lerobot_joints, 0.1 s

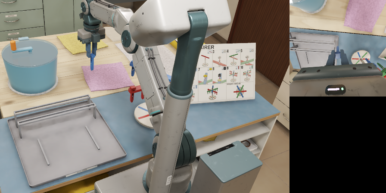R joints 6 49 11 53 -9 79 -4, 721 -14 1106, 0 0 -100, 13 -99 0, 17. Torso joints 588. Base. Camera -497 534 1901, 65 -46 -60, -51 -85 10
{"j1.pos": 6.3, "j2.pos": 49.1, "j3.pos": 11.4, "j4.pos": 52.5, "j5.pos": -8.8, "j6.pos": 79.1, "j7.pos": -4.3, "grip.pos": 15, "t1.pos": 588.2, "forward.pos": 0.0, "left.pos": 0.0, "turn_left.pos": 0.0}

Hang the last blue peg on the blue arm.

{"j1.pos": 11.4, "j2.pos": 40.3, "j3.pos": 12.4, "j4.pos": 62.6, "j5.pos": -8.2, "j6.pos": 77.9, "j7.pos": -10.4, "grip.pos": 0, "t1.pos": 588.2, "forward.pos": 0.0, "left.pos": 0.0, "turn_left.pos": 0.0}
